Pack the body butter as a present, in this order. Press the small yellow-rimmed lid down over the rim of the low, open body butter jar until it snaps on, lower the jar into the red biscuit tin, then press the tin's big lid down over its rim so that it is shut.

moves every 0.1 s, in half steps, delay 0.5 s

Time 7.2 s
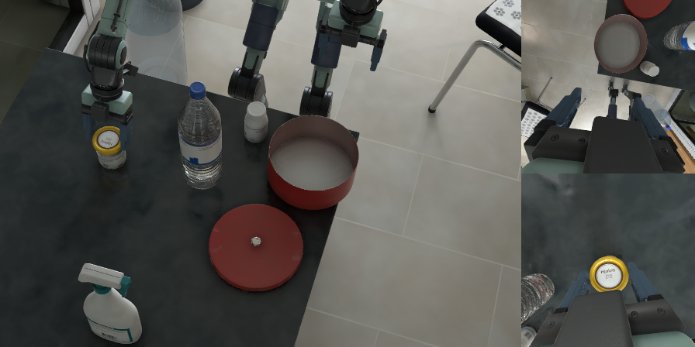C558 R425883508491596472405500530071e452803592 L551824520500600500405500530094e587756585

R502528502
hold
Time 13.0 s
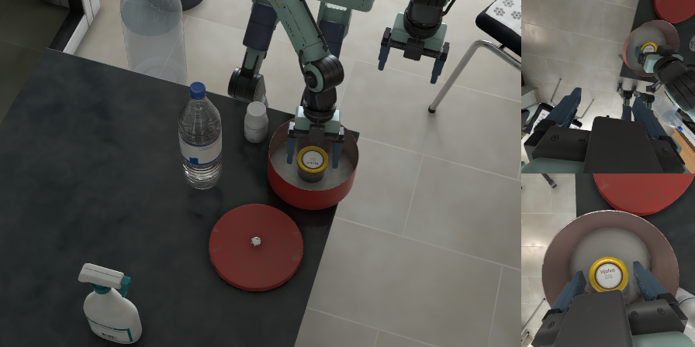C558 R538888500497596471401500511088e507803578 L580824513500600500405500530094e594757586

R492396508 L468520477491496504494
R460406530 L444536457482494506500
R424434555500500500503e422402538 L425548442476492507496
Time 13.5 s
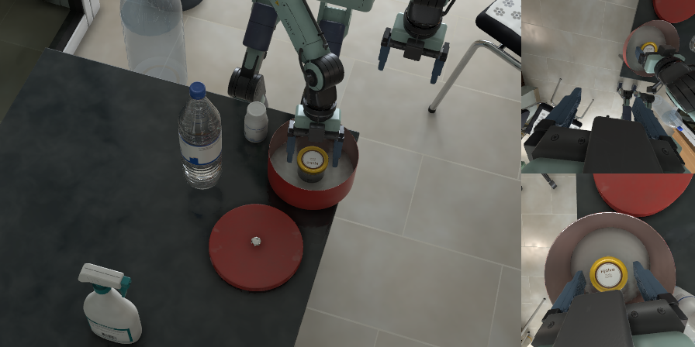C558 R537885500497596471401500511088e507802579 L580824513500600500405500530094e594757586

R386480587502500500500 L403562423467490509500
R386482587 L403564421467490509495
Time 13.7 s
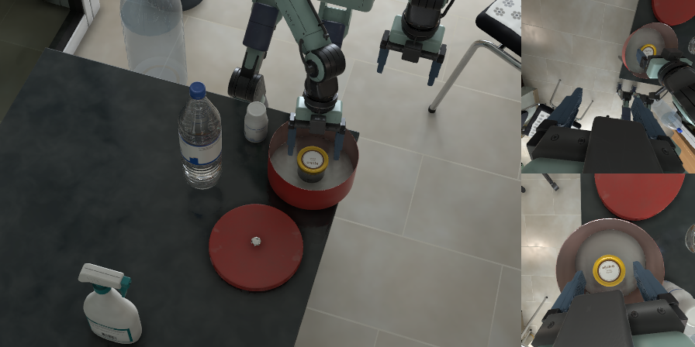C558 R537877500497595470401500511088e506797580 L579826511499600498404500529088e594757585

R386482587 L403562421465490509500
R385482585502500500503 L403562421466490507496
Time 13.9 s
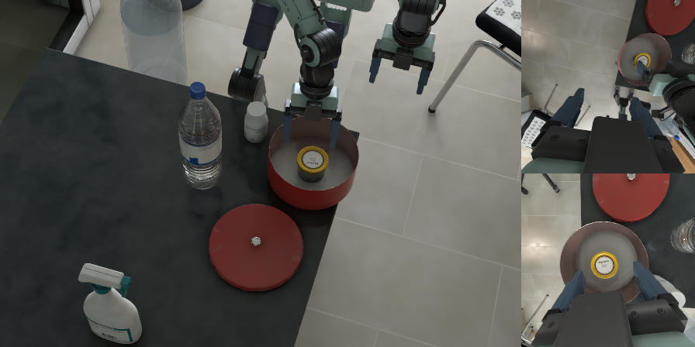C558 R533870503497595470401500511088e501789583 L573829507498600492404500527084e592758583

R387482583 L401562422466490507500
R394482579 L403562421466490507496
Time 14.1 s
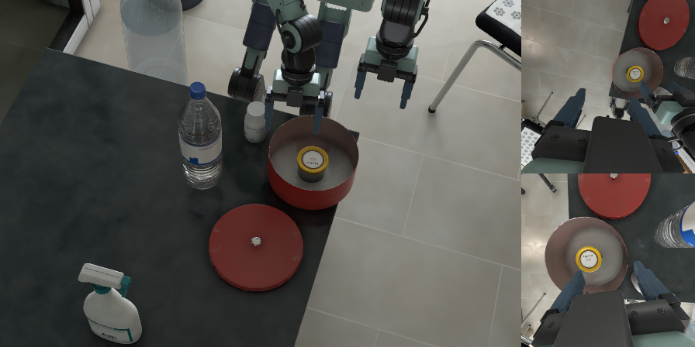C558 R523868510497595470401500510091e492780588 L565834501496598483403500525080e589760580

R416486565 L403562421466490507500
R438490548 L403560421464490504495
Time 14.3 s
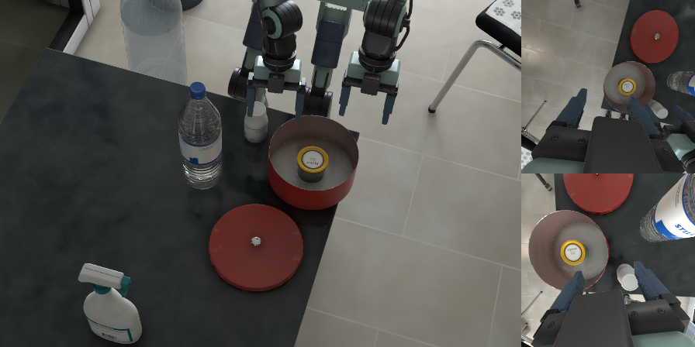C558 R513866517497595470401500511091e485774593 L557840494494596474402500522075e586762577

R465496527 L403560421464490504500
L403560421464490504496
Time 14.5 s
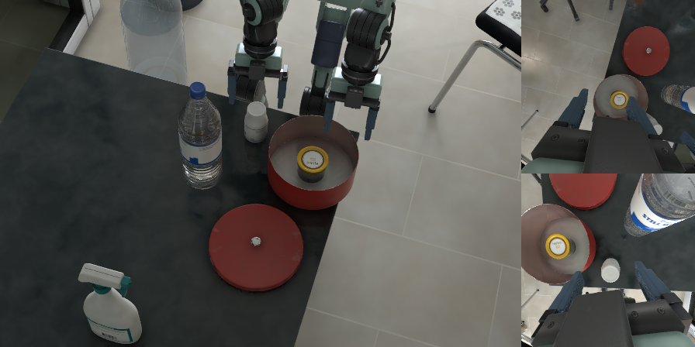C558 R504865525497595470401500511094e479768599 L549845487493593465402500519071e581765573

R495500503 L405558421464490504500
L406558424465490502496
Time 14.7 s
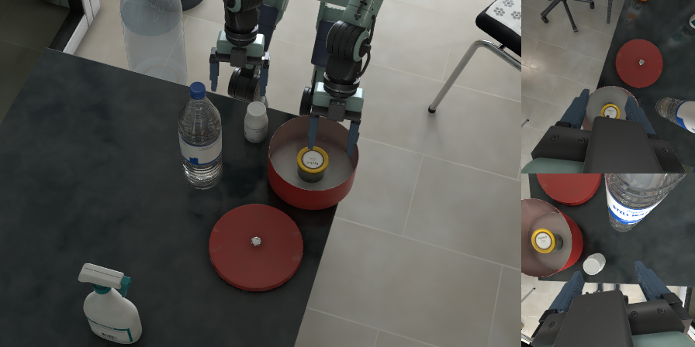C558 R494863531497595470401500510094e473764606 L541850481493589456401500516067e575769569

L415564430465490502500
L427568441467490503500
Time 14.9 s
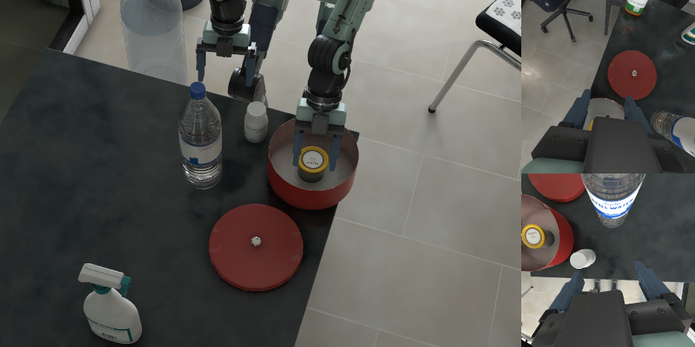C558 R488862536497595470401500510094e470762611 L533856474493585447401500513062e567774566

L451566460473492502500
L470554477479494501500
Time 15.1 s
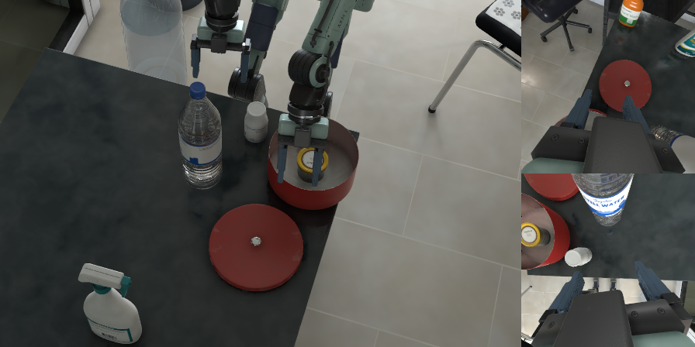C558 R486862538497596471401500511094e469761612 L525861468494579439401500510058e557781564

L488532491
L497514495492498500497
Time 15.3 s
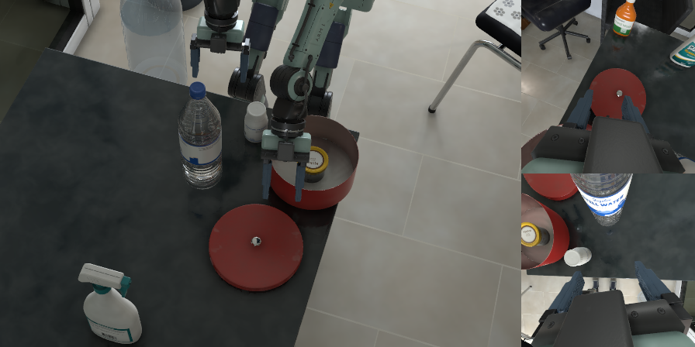C558 R486862538497596471401500511094e469761612 L517866461495573431400500507054e548790563

L500502498496500499497
hold
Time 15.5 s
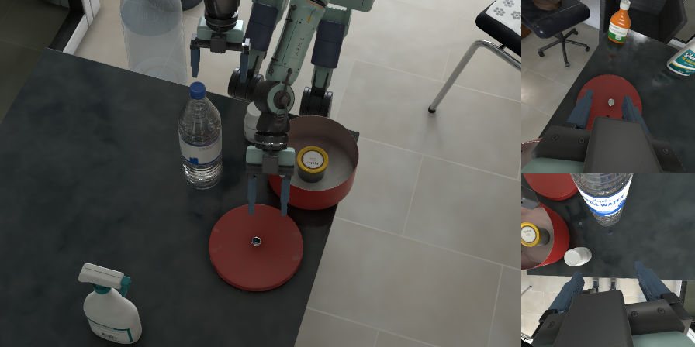C558 R486862538497596471401500511094e469761612 L511872456497566425400500504054e540802562

hold
hold
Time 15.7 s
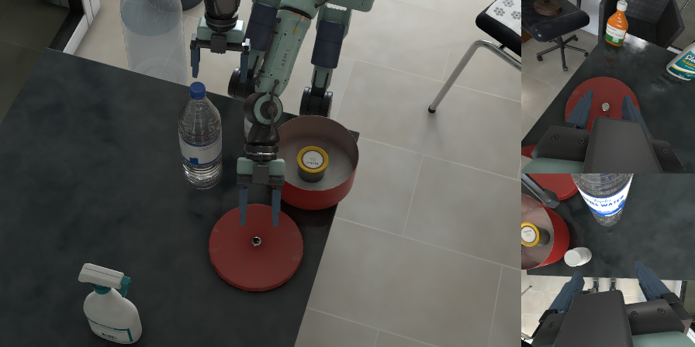C558 R486862538497596471401500511094e469761612 L507877453498561421400500502054e535811563

hold
L500522498
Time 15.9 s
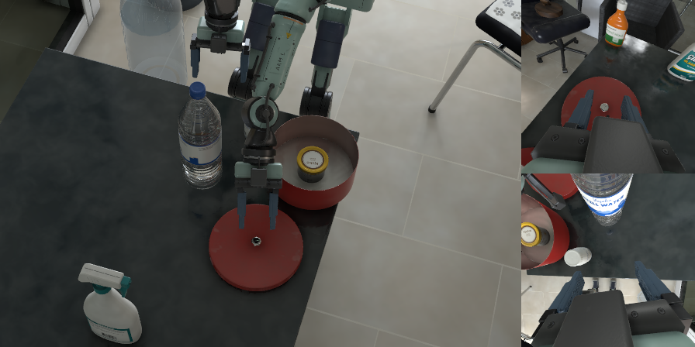C558 R486862538497596471401500511094e469761612 L507879453499559419400500501051e534813564

L499542494
L500562490
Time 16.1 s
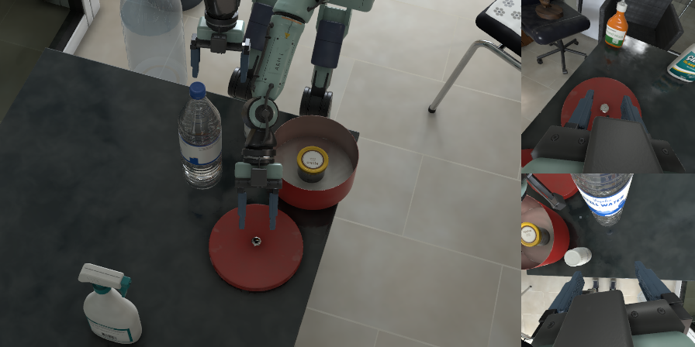C558 R486862538497596471401500511094e469761612 L507879453499558419400500502051e533813564

L499566487
L498558489
L500546492
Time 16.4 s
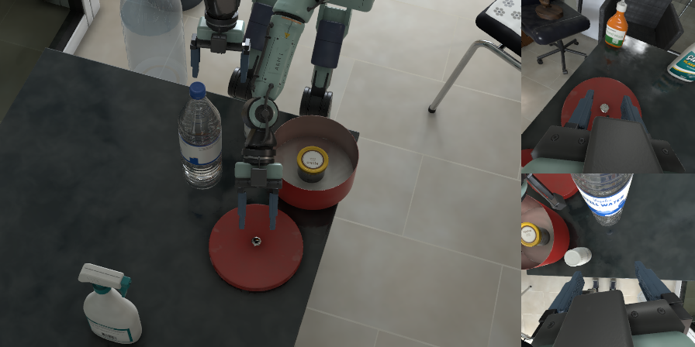C558 R486862538497596471401500511094e469761612 L507879453499558419400500502051e533813564

L501526494
hold
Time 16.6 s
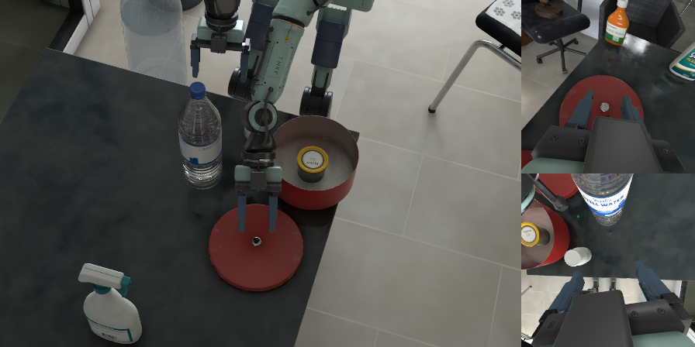C558 R486862538497596471401500511094e469761612 L507883453499558419400500502051e533816564

hold
hold
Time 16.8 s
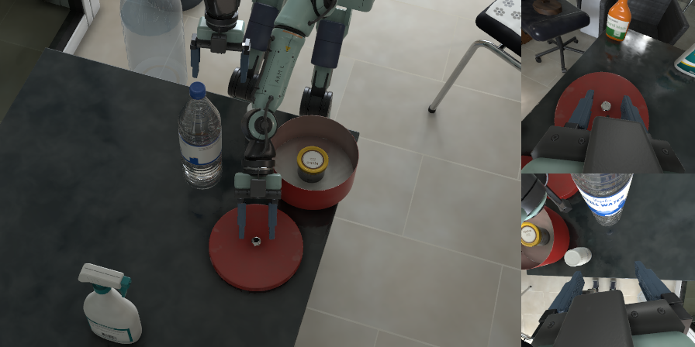C558 R486862538497596471401500511094e469761612 L507888451499558419400500501051e535822562

L500500500500500500460
L500500500500500500460
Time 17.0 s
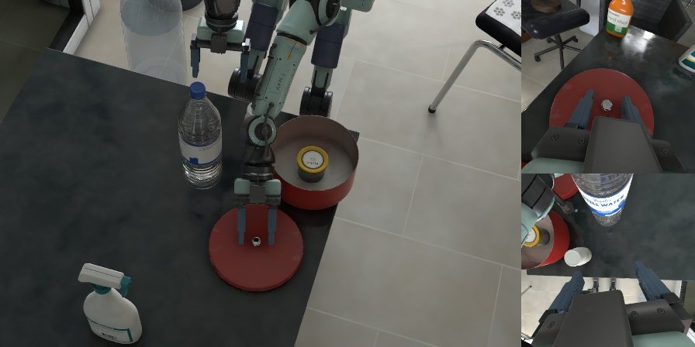C558 R486862538497596471401500511094e469761612 L507892451499558419400500502051e536828562

L500500500500500500460
L500500500500500500478
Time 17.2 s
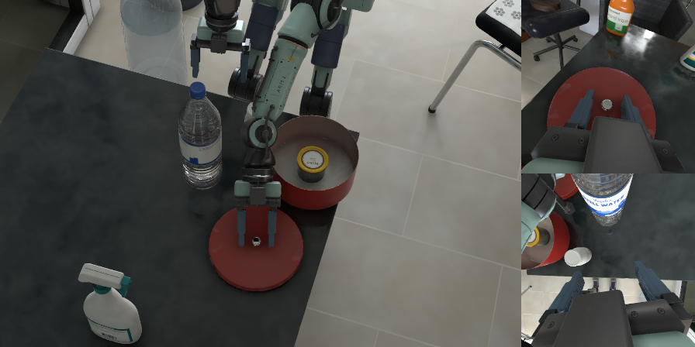C558 R486862538497596471401500511094e469761612 L507893451499558419400500502051e537831561

hold
hold
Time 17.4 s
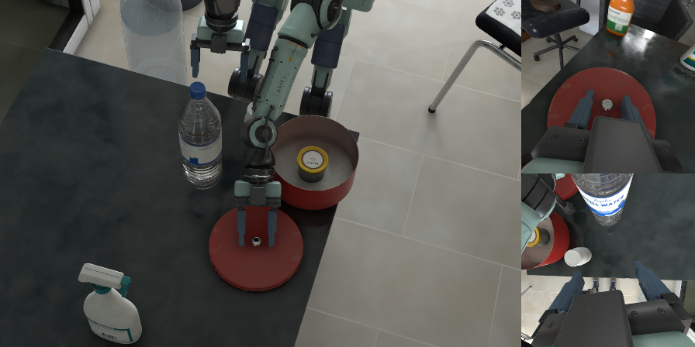C558 R486862538497596471401500511094e469761612 L507893451499558419400500502051e537831561

hold
hold
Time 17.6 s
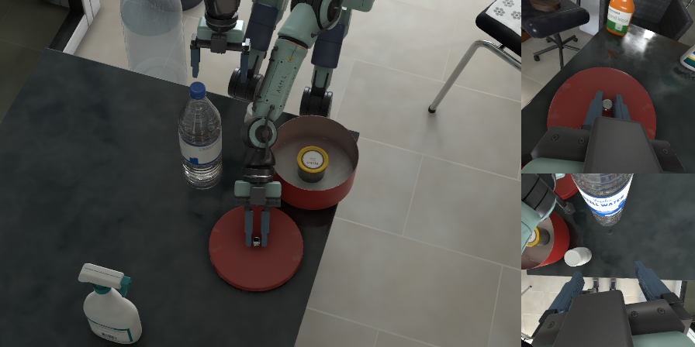C558 R486862538497596471401500511094e469761612 L507893451499558419400500502020e537831561

L500480500
L500454500500502500500
L498414500
L500388502500504500500
L517376508500504500500
L541382517500504500500
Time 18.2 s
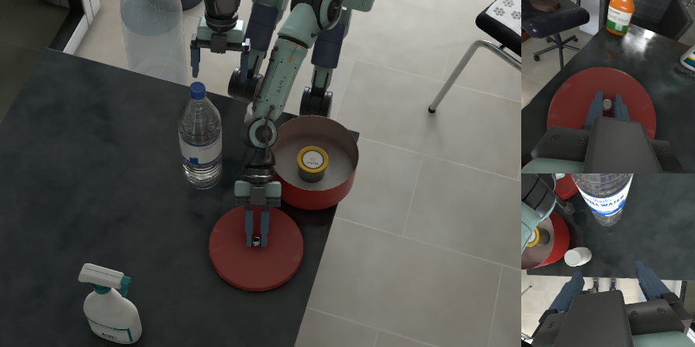C558 R486862538497596471401500511094e469761612 L507893451499558419400500502020e537831561

L574418535500506500500
L596456554
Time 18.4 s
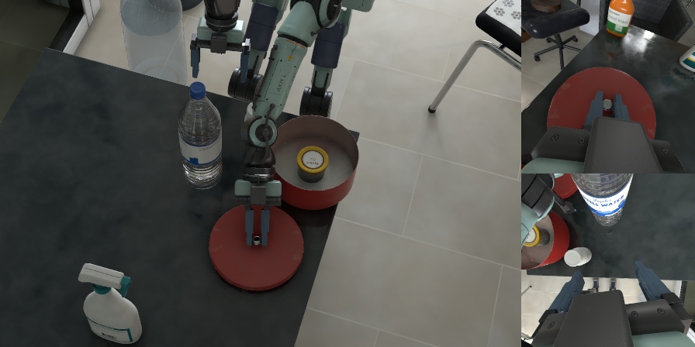C558 R486862538497596471401500511094e469761612 L507891450499558419400500502020e537828561

L600488582502504500500
L589498604502502500500
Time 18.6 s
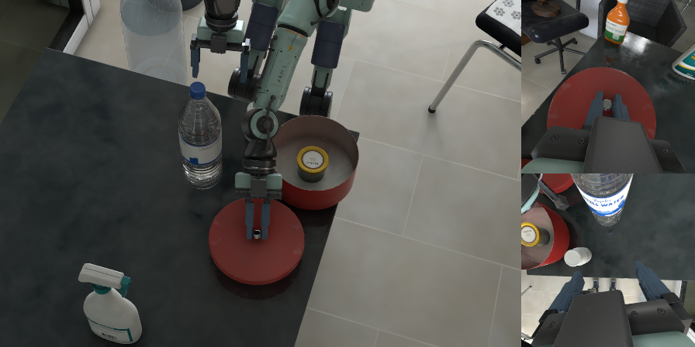C558 R486862538497596471401500511094e469761612 L507882450498558419400500503020e536819562

L571498623500502500500e411474603
L557498632500502498500e415486604
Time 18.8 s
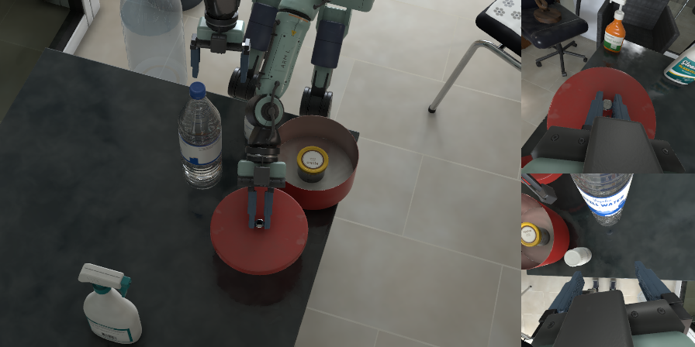C558 R486862538497596471401500511094e469761612 L509872451497558419400500504020e536808563

L548496634498504498500
L542498630
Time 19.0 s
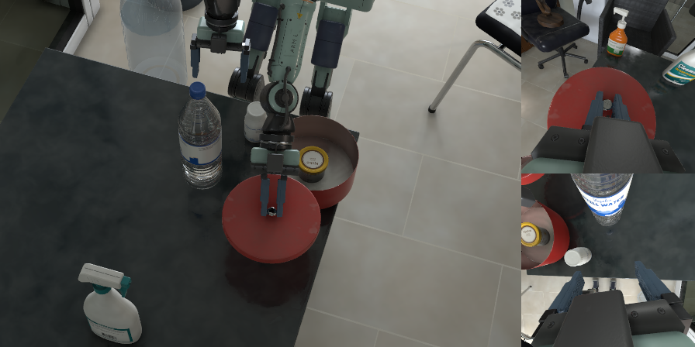C558 R486862538497596471401500511094e469761612 L516866455495558419400500506020e535797567

L536500613
L529502589500502500500e473496557
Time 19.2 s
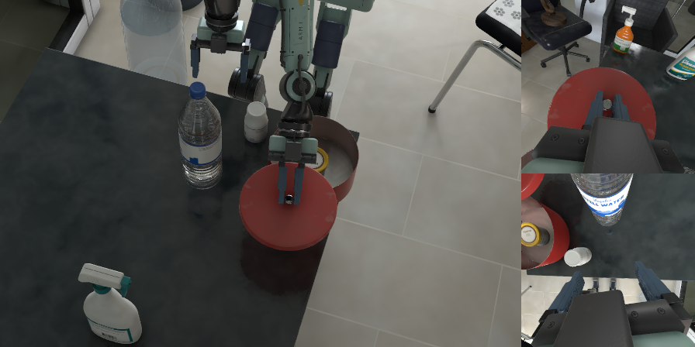C558 R486862538497596471401500511094e469761612 L524866463494558419400499508020e529792574

L519504560
L513504536
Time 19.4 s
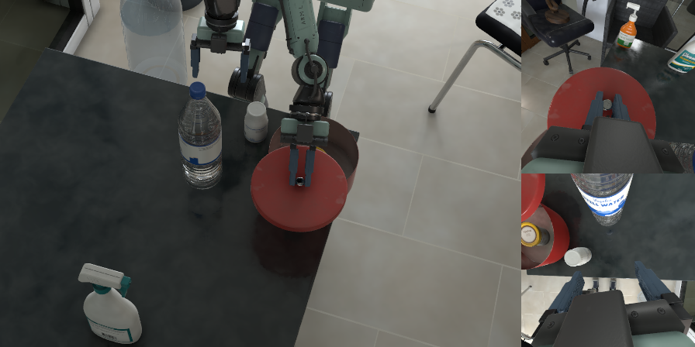C558 R486862538497596471401500511094e469761612 L530866474493558419400499508020e521791583

hold
hold
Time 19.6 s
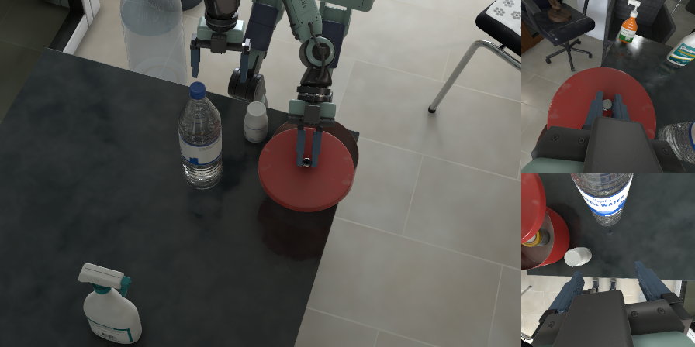C558 R486862538497596471401500510094e469761612 L533865485492558419400500510020e516790591

hold
hold
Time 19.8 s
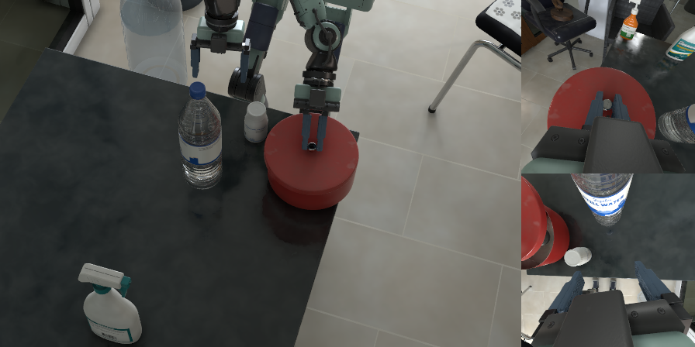C558 R486862538497596471401500510094e469761612 L536865494492558419400500510020e514789597

hold
L500516500
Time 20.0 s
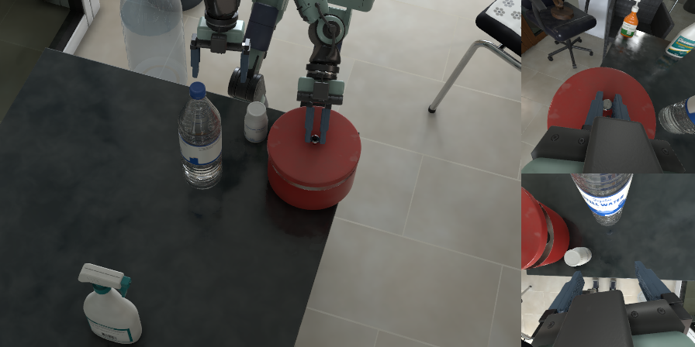C558 R486862538497596471401500511094e469761612 L537865498491558419401500511020e512789600

L500528500
L500538500
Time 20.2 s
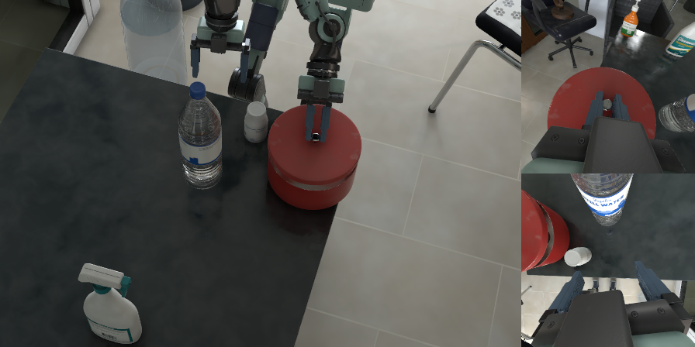C558 R486862538497596471401500511094e469761612 L537865499491558419401500511020e512789600

L500534500
L500528500
L502524500
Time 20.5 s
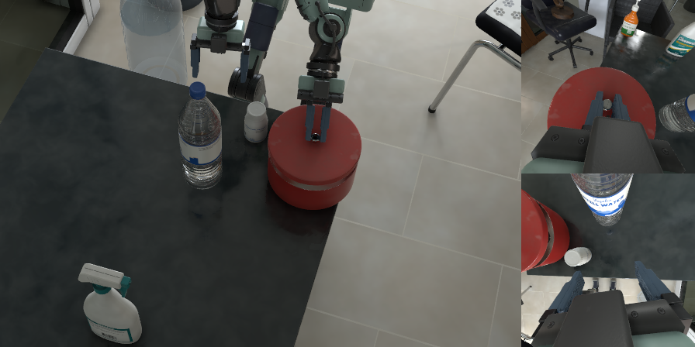C558 R486862538497596471401500511094e469761612 L537866499491558419401500510020e512789600

L500522500
L500522500e490528498
